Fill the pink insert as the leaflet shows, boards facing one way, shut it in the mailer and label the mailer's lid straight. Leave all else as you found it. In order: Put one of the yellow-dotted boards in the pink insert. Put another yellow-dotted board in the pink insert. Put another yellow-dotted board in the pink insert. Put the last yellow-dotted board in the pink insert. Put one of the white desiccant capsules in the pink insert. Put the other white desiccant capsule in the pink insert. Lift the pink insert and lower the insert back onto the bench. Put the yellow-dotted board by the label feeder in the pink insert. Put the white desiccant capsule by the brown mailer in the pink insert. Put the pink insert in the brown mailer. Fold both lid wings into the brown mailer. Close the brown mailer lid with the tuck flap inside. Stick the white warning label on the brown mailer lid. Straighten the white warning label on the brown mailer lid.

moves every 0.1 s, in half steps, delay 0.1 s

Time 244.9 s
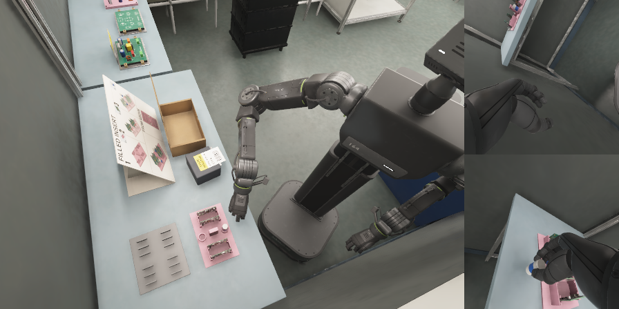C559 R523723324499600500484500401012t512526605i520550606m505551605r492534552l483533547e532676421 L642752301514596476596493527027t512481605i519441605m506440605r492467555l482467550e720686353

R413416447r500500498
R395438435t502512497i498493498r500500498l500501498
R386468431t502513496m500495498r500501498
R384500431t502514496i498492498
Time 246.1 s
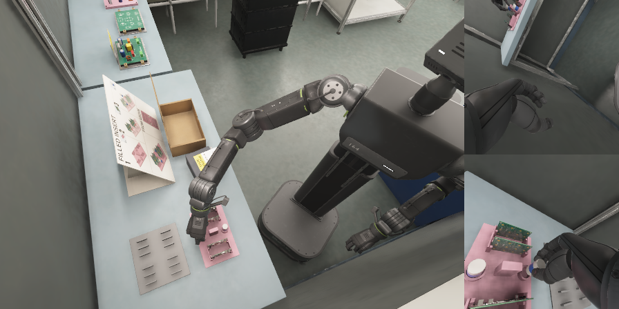C559 R489725303500600500485500401011t512527605i520550606m505551605r492535548l482535543e527677391 L642752301514596476596493527027t512481605i519441605m506440605r492467555l482467550e720686353

hold
hold
R502506502498500498500
R501512504495500497500
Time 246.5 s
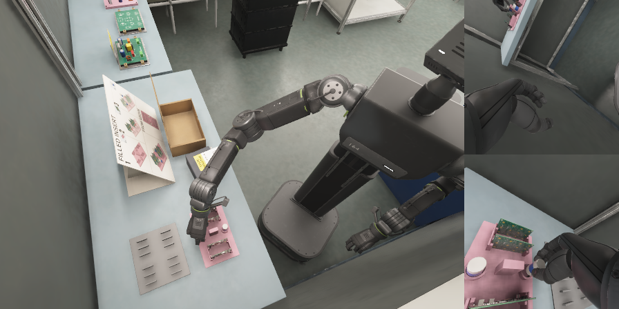C559 R489726303499600500484500401011t512527605i520550606m505551605r492535548l482535543e527678391 L642752301514596476596493527027t512481605i519441605m506440605r492467555l482467550e720686353

R501516504
R500518502
R502522502498500500500
R502524502
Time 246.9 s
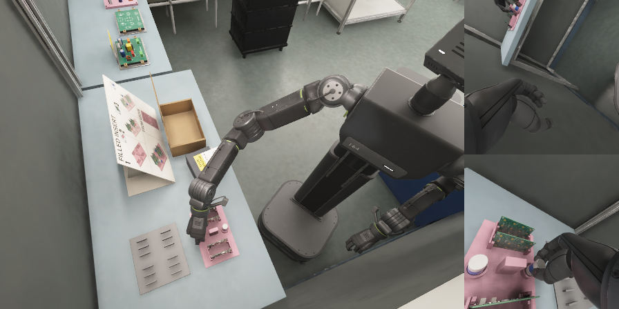C559 R488728304501600498485498401011t512527605i520550606m505551605r492535548l482535543e528679391 L642752301514596476596493527027t512481605i519441605m506440605r492467555l482467550e720686353

hold
R502508502
hold
hold
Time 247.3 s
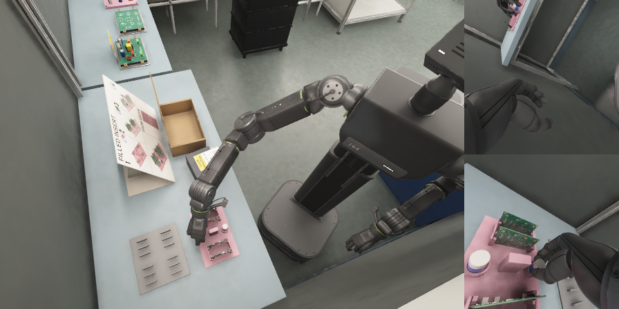C559 R489732304501600498485498401011t512527605i520550606m505551605r492535548l482535543e529680390 L642752301514596476596493527027t512481605i519441605m506440605r492467555l482467550e720686353

hold
hold
Rt503513496m499495498r500501499
R502500502
hold
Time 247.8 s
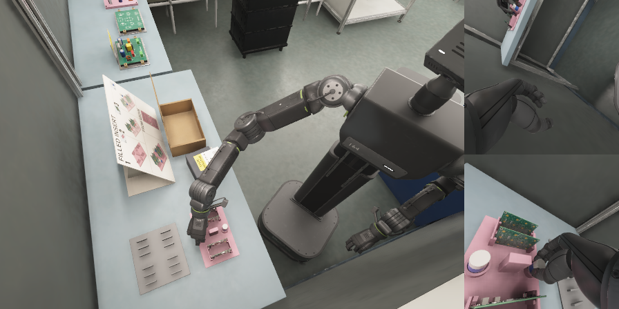C559 R489732304501600498484498401011t513527605i520550606m505551605r492536547l482535543e529680390 L642752301514596476596493527027t512481605i519441605m506440605r492467555l482467550e720686353

hold
Rt502507498i499496498m500498499
Rt499500500i500499500m501500500
Rt500499500i500501500m500501500
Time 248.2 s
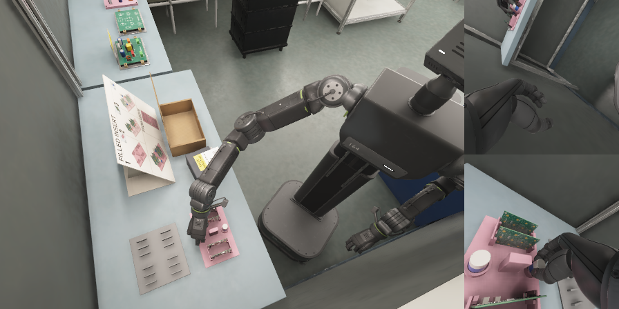C559 R489732304501600498485498401012t513526605i520550606m505551605r492536547l482535543e529680390 L642752301514596476596493527027t512481605i519441605m506440605r492467555l482467550e720686353

Rt500498500i500502500m500502500
Rt500498500i500502500m500503500
Rt500498500i500503500m500503500
Rt500495499i500508499m500506500r500499503l500500502
Rt500496499i500506499m500503500l500499503
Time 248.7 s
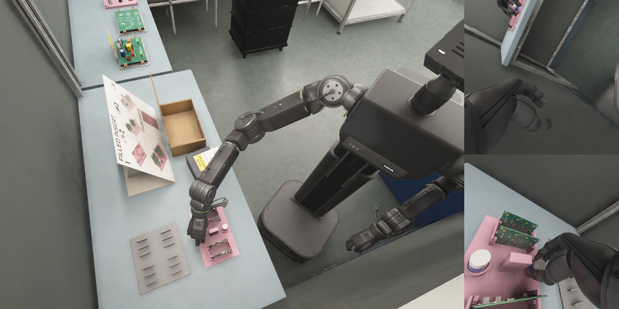C559 R489732304501600498485498401017t512524605i520553606m505555605r492536547l482535543e529680390 L642752301514596476596493527027t512481605i519441605m506440605r492467555l482467550e720686353

Rt500498500r500498506l500498505
Ri500501500
R502482502r500500503l500500503
R502450500r500500502l500500501
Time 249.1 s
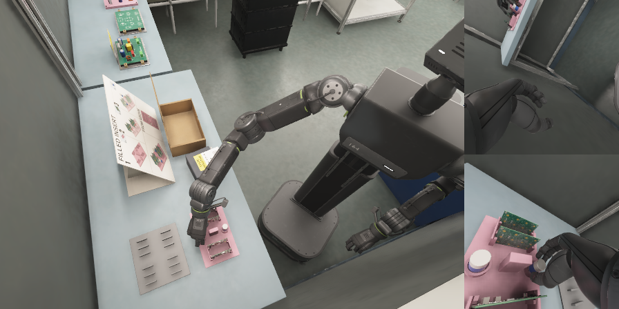C559 R489732304501600498485498401025t512520604i520559605m505558605r492534552l482533547e529680390 L642752301514596476596493527027t512481605i519441605m506440605r492467555l482467550e720686353

R507428503501492504500m500501500l501500501
R517426505500480512500r500500502
R526440508499470518500l500500501
R532458509497462523500r500500501l500500501
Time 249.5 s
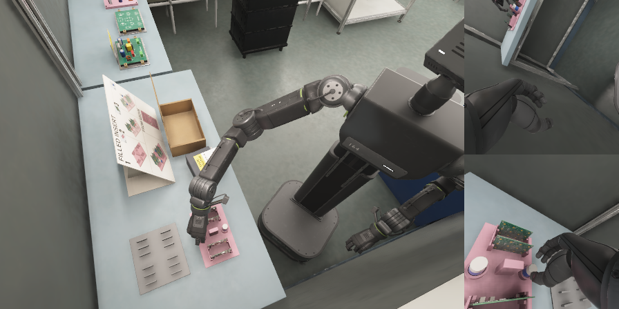C559 R489723304499600498488498401025t512521605i520559605m505558605r492534554l482533549e527677393 L642752301514596476596493527027t512481605i519441605m506440605r492467555l482467550e720686353

R534472511498460525500
R534480513500460524500
R534482513500460524500
R532482513500460524500
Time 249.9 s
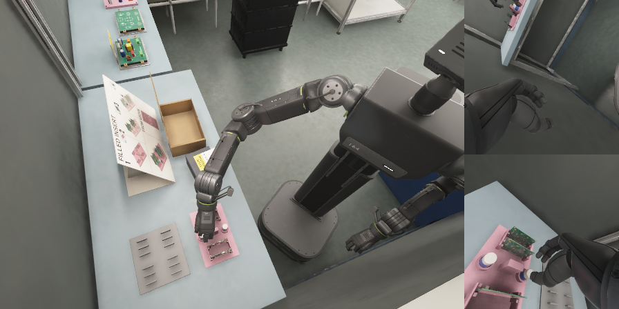C559 R494717306486599495510497401025t512521605i520559605m505559605r492534555l482533550e526676398 L642752301514596476596493527027t512481605i519441605m506440605r492467555l482467550e720686353

R530496511497462523500
R528520510499468520500
R522532509500476514500
R513526504
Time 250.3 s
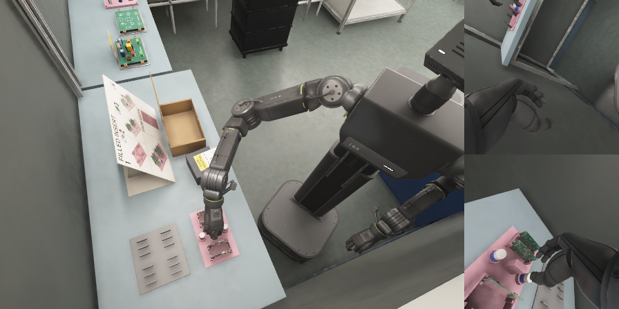C559 R498717307474596490531499405025t512521605i520559605m505559605r492534555l482533550e526675402 L642752301514596476596493527027t512481605i519441605m506440605r492467555l482467550e720686353

hold
hold
hold
R502498502
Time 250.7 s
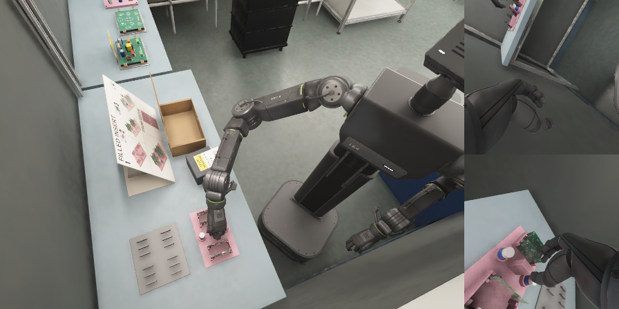C559 R499720308472595489537500407025t512521605i520559605m505559605r492534555l482533550e526676402 L642752301514596476596493527027t512481605i519441605m506440605r492467555l482467550e720686353

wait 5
R502514502498500500500t500499500m500501500
R502532502
R502546500498500502500
R502546500
